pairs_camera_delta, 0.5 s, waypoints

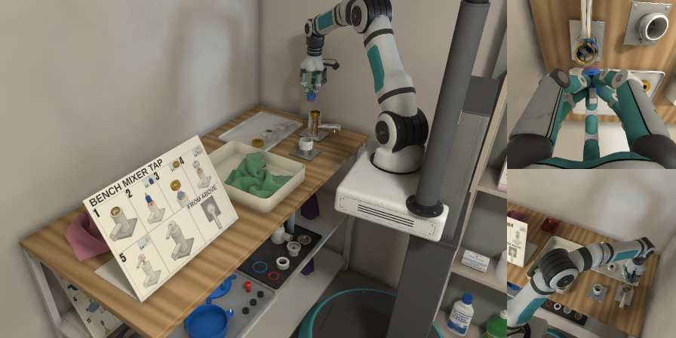R 242 -329 1773, 1 85 53, -100 3 -4, 16, tips 0 -15 145, 16 -5 146, 10 14 146, -9 13 145, -14 -4 145. Base. Camera 871, -1 -85 -53

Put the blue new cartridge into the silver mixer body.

position x=+22 y=+37 z=+26 rotation rx=-0.1 ry=+1.3 rz=+0.8 grip=+12 thumb thumb_x=+0 thumb_y=+30 thumb_z=-23 index index_x=-40 index_y=+13 index_z=-38 middle middle_x=-23 middle_y=-37 middle_z=-40 ring ring_x=+24 ring_y=-31 ring_z=-35 little little_x=+38 little_y=+11 little_z=-34
